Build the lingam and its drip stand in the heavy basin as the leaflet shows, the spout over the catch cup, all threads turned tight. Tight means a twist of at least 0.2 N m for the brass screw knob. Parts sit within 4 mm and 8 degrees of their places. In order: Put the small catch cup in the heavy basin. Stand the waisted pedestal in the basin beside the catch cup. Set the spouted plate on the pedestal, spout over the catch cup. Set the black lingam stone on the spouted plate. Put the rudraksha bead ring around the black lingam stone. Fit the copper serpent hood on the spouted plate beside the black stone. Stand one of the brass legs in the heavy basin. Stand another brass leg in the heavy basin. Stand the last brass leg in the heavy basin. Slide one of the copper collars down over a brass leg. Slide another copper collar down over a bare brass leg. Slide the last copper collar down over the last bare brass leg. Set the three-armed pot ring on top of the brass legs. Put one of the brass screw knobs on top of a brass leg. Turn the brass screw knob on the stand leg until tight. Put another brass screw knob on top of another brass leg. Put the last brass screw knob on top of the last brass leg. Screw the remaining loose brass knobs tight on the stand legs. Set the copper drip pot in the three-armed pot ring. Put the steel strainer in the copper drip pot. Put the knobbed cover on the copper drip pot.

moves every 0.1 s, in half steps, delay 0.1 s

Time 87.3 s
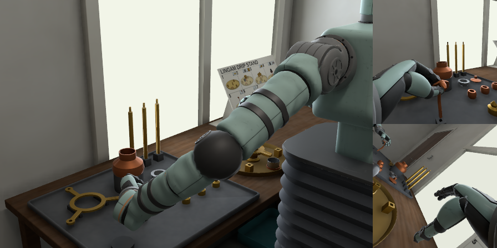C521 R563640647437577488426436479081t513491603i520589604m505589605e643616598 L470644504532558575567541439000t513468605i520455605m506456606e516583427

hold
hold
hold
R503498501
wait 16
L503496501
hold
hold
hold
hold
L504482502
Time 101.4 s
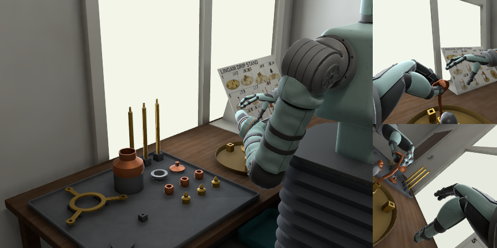C521 R563640648437576488426436479081t513491603i520589604m505589605e643616598 L556636611536556575561546436000t513467604i521454606m506456606e552624490

L501498494507494503500
hold
hold
hold
L499496498
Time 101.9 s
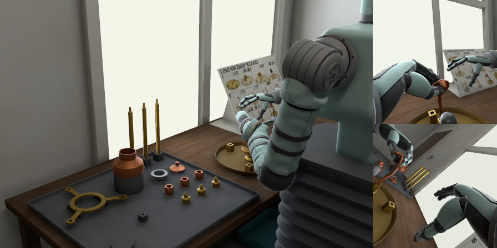C521 R563640648437576488426436479081t513491603i520589604m505589605e643616598 L556637611532554578562550440000t513467604i521454606m506456606e558625489

hold
hold
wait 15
L501498497
hold
L501500497
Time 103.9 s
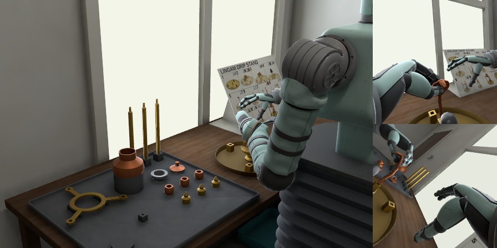C521 R563640648437576488426436479081t513491603i520589604m505589605e643616598 L556637611532554578562550440000t513467604i521454606m506456606e558625489

L501502497
L501502497
L501502497
hold
hold
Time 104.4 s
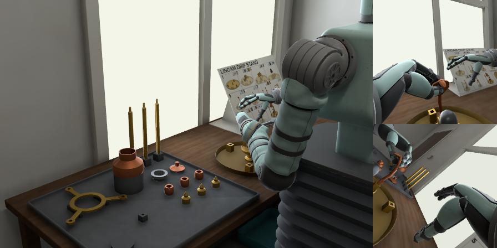C521 R563640648437576488426436479081t513491603i520589604m505589605e643616598 L556638611532554578562550440000t513467604i521454606m506456606e558625489

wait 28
Lt501492498i499504499
hold
hold
hold
hold
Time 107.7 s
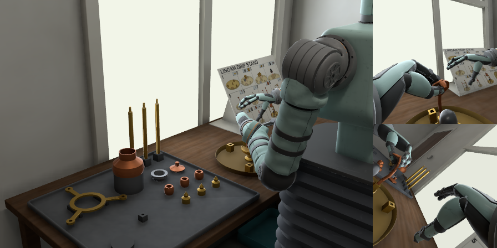C521 R563640648437576488426436479081t513491603i520589604m505589605e643616598 L556638611532554578562550440000t513468605i521455606m506456606e558625489

hold
L501498497
L499502498
L499508498
L501512497
L501510497
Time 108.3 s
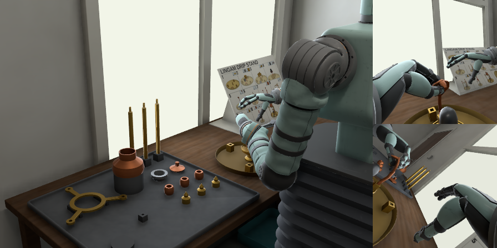C521 R563640648437576488426436479081t513491603i520589604m505589605e643616598 L556640611532554578562550440000t513468605i521455606m506456606e559625490

L498506497
hold
L501498497
L501498497
hold
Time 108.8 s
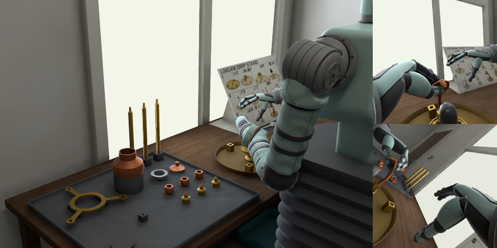C521 R563640648437576488426436479081t513491603i520589604m505589605e643616598 L556641611532554578562550440000t514468605i521455606m506456606e560625490

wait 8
Lt500491497i499504498
hold
hold
hold
hold
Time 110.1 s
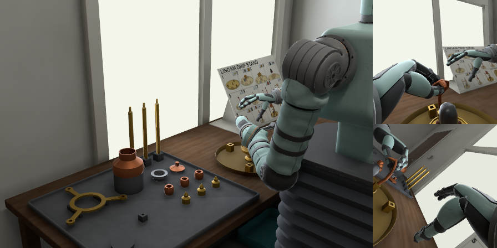C521 R563640648437576488426436479081t513491603i520589604m505589605e643616598 L556641611532554578562550440000t514468605i521455605m506456606e560625490

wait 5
Lt500492498i499503499m499504498
Lt500497499i500501499m499502499
Lt500501500i500499500m500499500
Li500499500
Lt500502500i500498500m501498500
Lt500502500i500498500m500498500
Lt500504500i500496500m500495500
Lt500508500i500492500m500490500
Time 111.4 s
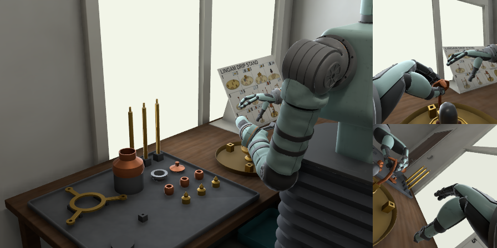C521 R563640648437576488426436479081t513491603i520589604m505589605e643616598 L556642611532554578562550440006t514471605i521452605m506453606e560625490

Lt499506499m500491499
Li499495500m499495499
hold
hold
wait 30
R505496497 L496490486
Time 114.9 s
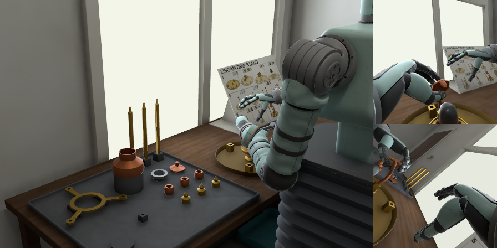C521 R563640648437576488426436479081t513491603i520589604m505589605e643616598 L556641611532554578562550440020t513477604i520444605m505445605e560625490

R509496496 L490480473
R514494496 L481470460
R517494494 L474462453t500503500i500497500m500497500
R520494494 L457458463t500504500m500496500e439492465
R526494495499500498500 L441456479i500497500e424482482
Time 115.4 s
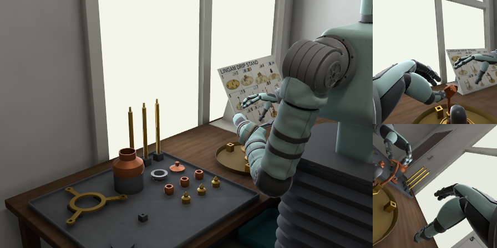C521 R566640647437577488426436479081t513491603i520589604m505589605e645617597 L552636603532554578562550440021t513477604i520443605m505444605e553626482

R531494497 L424452492e414472496
R536494496500502500500 L413450502e410464504
R537494495498502501500 L410450504e409456507
R543494493 L410450504498500501500e410446508
R546492494 L411452505492500505500e402428511
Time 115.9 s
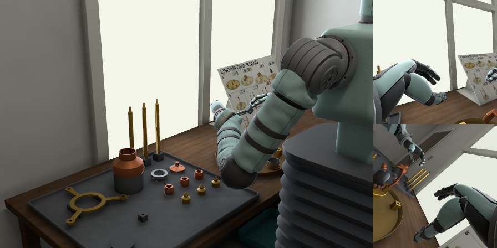C521 R575639647437577488426436481081t513491603i520589604m505589605e652618595 L531623602532554578562550440028t512481604i520440605m505441605e530617480

R546492494499502498500 L412454507482502509500e397410517
R546492494 L420460509474504512500e402394521
R546494494 L432468509471504514500e413386528
R548494493 L443474508469504515500e430386531
R546492494497502499500 L452478507468504516500e446388535
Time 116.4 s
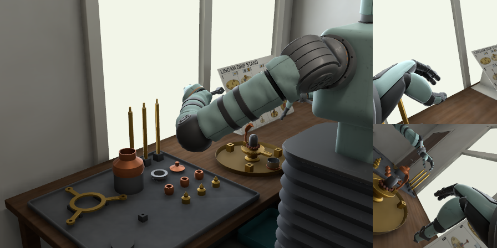C521 R587638646438577488425437482081t513491603i520589604m505589605e662619592 L508613604528570566557543430028t512481604i520440605m505441605e504592485

R544492495 L457480507468504516500e461392539
R544494495 L461482506469504515500e475398542
R540494496500500500500 L464486507469504515500
R534494494 L464486507468504516500
R533494495 L464486507468504516500
